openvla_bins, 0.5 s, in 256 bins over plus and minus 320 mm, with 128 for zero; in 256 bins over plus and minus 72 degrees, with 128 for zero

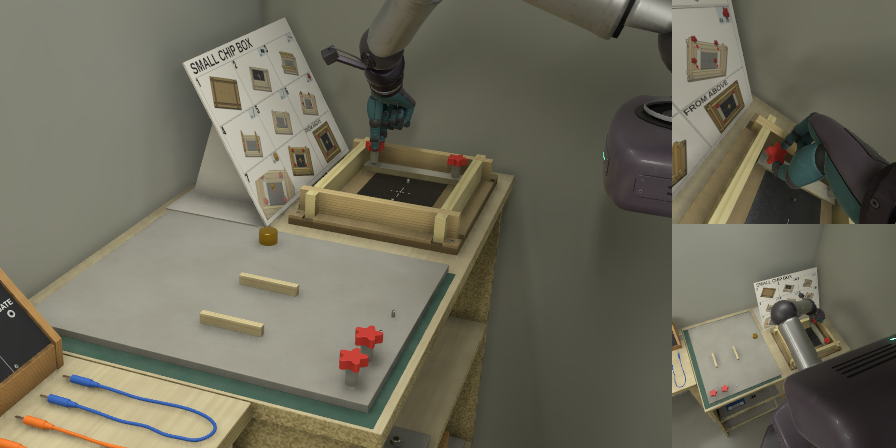R 81 -156 1707, -10 90 41, 34 -36 87, 10, tips 16 30 124, 15 65 126, 7 45 63, -10 43 56, -22 42 51. Base. Camera 630, 4 -91 -41

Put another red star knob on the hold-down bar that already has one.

128 130 128 128 128 128 34 127 120 130 126 137 131 128 128 128 128 128 128 128 128 128 128 128 128
